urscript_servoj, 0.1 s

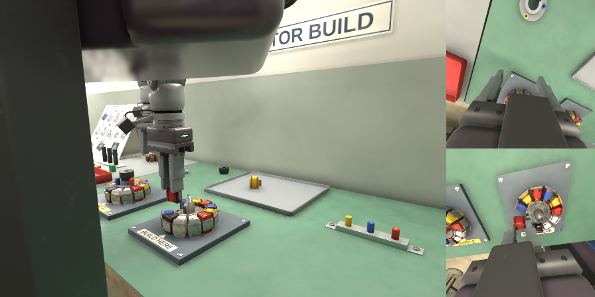R joints -36 36 50 101 -3 -6 76, 270 -34 92, 0 1 -100, -60 -80 0, 23. L joints -10 66 22 51 0 41 -9, 562 106 110, 0 0 -100, -32 -95 0, 71. Torso joints 859. Base. Camera -258 -197 259, 98 10 -17, 9 -100 -2
servoj([-0.6334, 0.6224, 0.8712, 1.7573, -0.0447, -0.1120, 1.3200]) # right
rq_move(192) # right
servoj([-0.1661, 1.1524, 0.3834, 0.8933, -0.0052, 0.7157, -0.1553]) # left
rq_move(62) # left
set_torso([0.859])
set_base([0.000, 0.000, 0.0000])

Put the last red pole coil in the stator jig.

servoj([-0.6289, 0.6391, 0.8739, 1.7428, -0.0432, -0.1171, 1.3139]) # right
rq_move(216) # right
set_base([0.000, 0.000, 0.0002])
